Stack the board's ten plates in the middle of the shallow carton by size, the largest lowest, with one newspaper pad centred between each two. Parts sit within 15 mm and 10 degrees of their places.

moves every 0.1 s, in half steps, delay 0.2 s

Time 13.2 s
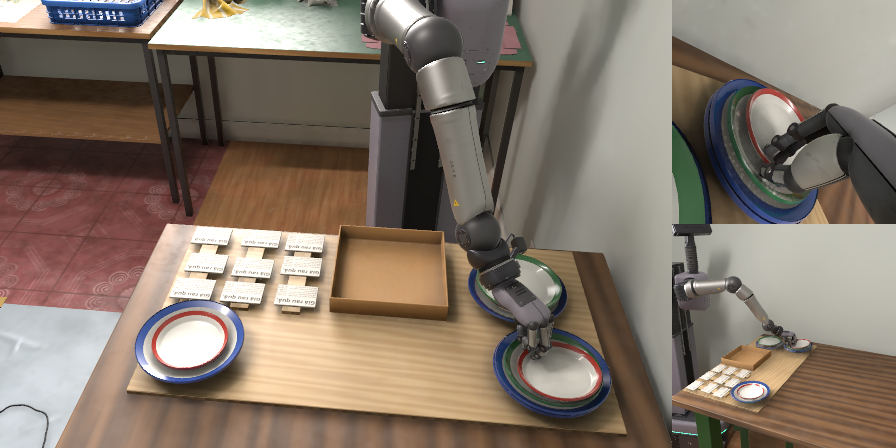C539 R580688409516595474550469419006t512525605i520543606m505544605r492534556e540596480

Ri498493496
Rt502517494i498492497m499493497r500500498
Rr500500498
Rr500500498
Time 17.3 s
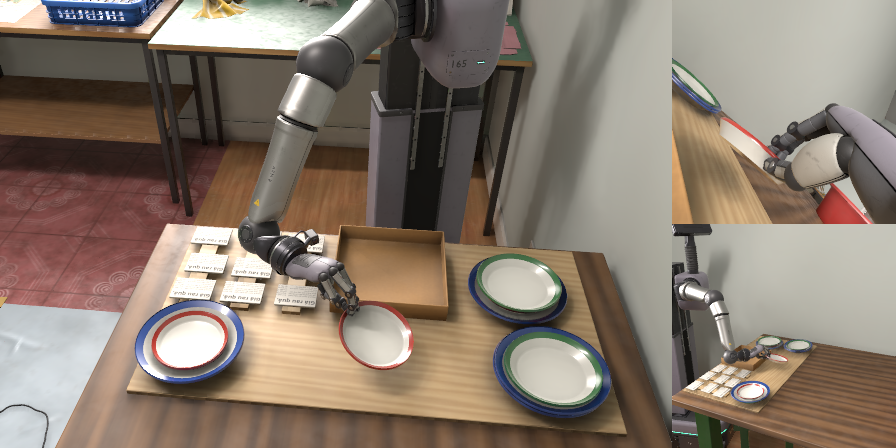C539 R509676420554567449549426454000t513531603i520541605m507543604r491536546e499605485

hold
R500510500
R500520500500500498500
R500532500
R500540502502500500500
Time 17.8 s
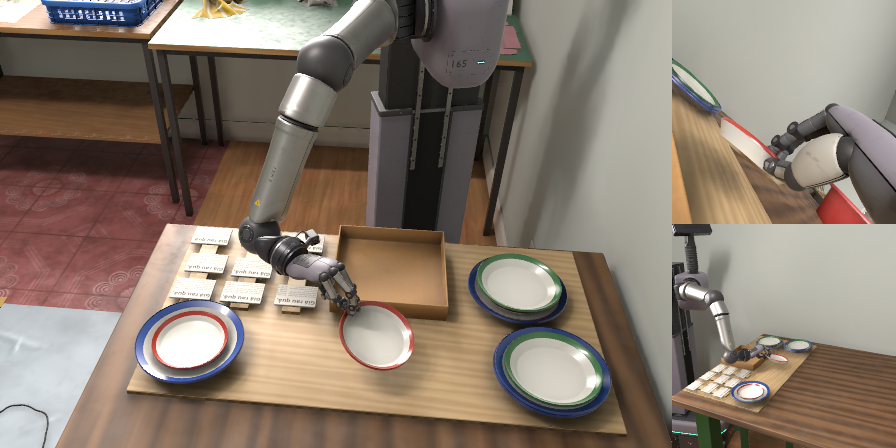C539 R509676420554567449549426454000t513531603i520541605m507543604r491536546e499605485

R500544502510500510500t503512496i497492497m497490493
R499544504518500519500
R498536502524500528500
R498530502528502529500
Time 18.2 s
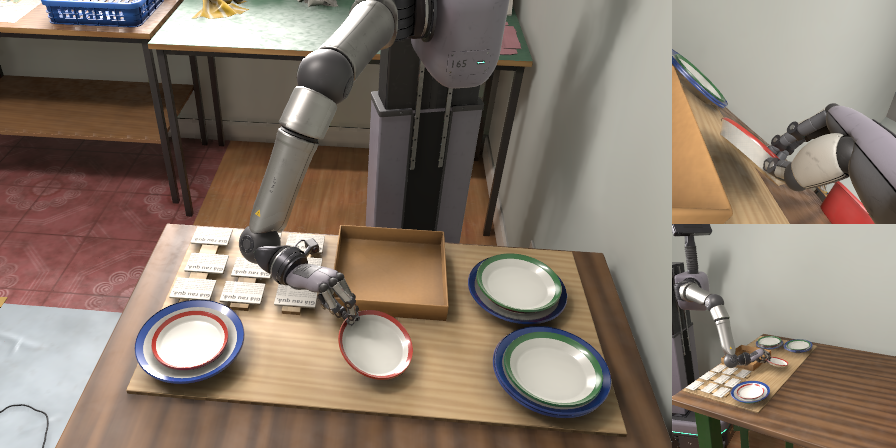C539 R508682420553568450549427453000t513531603i520541605m507543604r491536546e499611485

R500522502528500531500
R500520500528500531500t501509497i499493497m499494497
R502518498528500531500t500504499i500498499m500498499
R504516497528500531500t500500499i500501500m500501500
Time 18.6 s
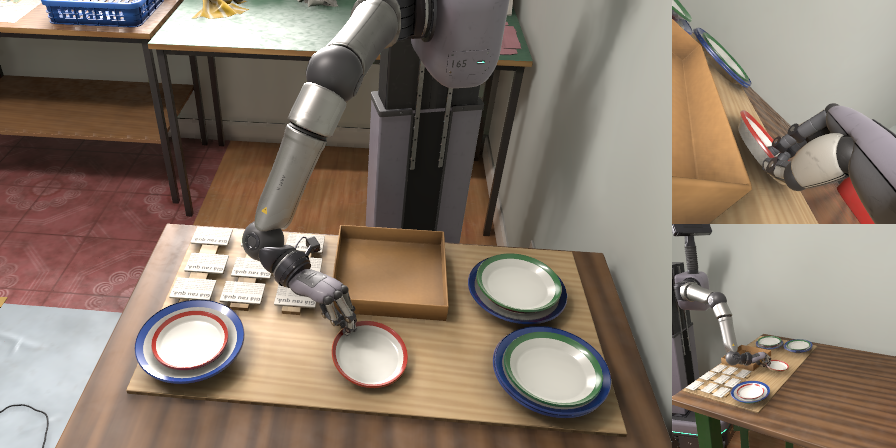C539 R508688421541582461559443443000t513531604i519541605m505541603r491536546e503608483

Rt500499499i500503500m500503500
R502504500511500512500t500498499i500504500m500504500
Rt500497500i500505500m501505500
Rt500495500i500510500m501508501r500499504
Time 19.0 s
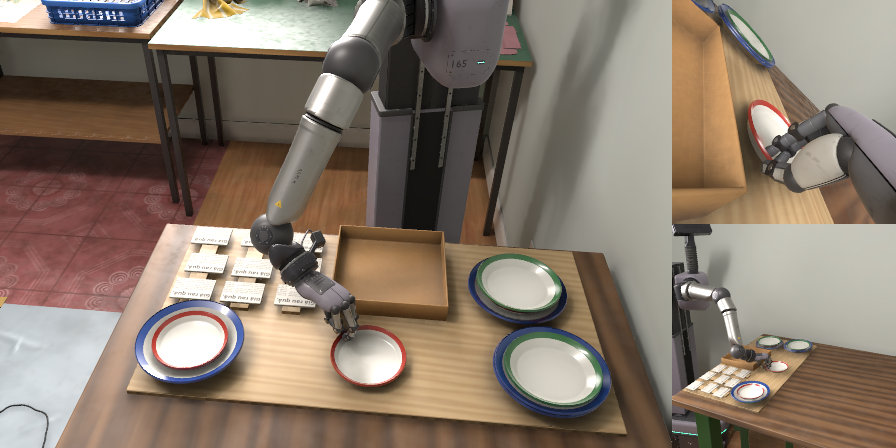C539 R508691421527593475567463436002t513528604i519543605m505542603r491536546e510603481

R502502502t500495501m500508502r501497505
Rt500498501m500506502r501498506
Rt500502500i501502500r500499505
Rt500503500r500500504
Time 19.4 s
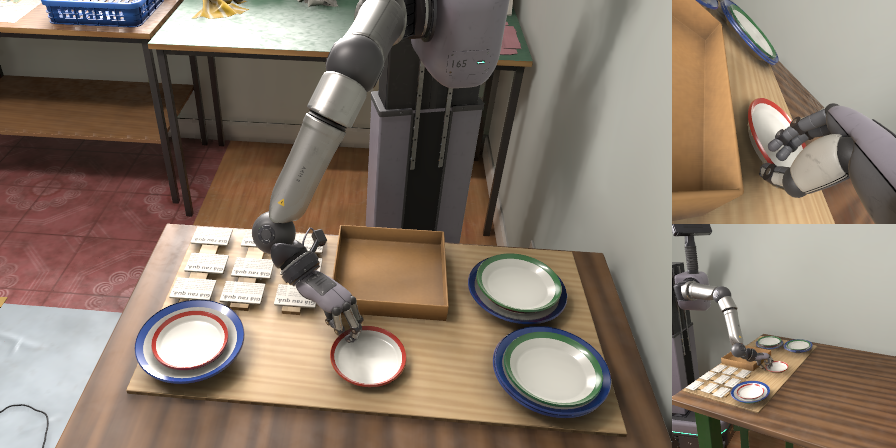C539 R508691421525594476568466435015t513524604i519551605m505550604r491535550e511603480

R498500500t500502500
R496494501
R494464503
R491436504500502500500
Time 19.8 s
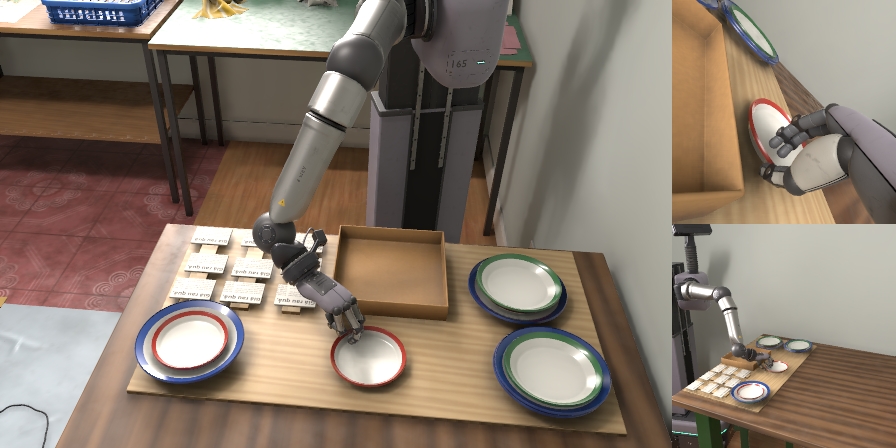C539 R508691421525594476568466435016t513525604i520553605m505553605r492534555e511603480

R477436507500512500500
R455454511500526500500
R425470512500534500500
R401476517500538500500
